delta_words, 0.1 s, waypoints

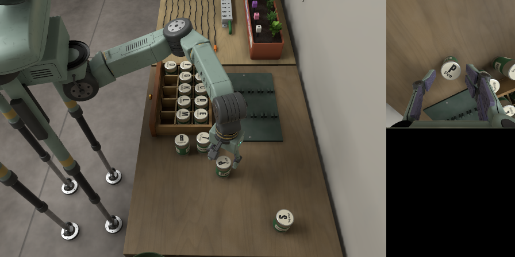R 70 832 475, 0 100 0, -84 0 54, 66. Base. Camera 930, -3 82 58, 100 3 0

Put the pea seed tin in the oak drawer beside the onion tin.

R down 22 tipaway 0 B500500500
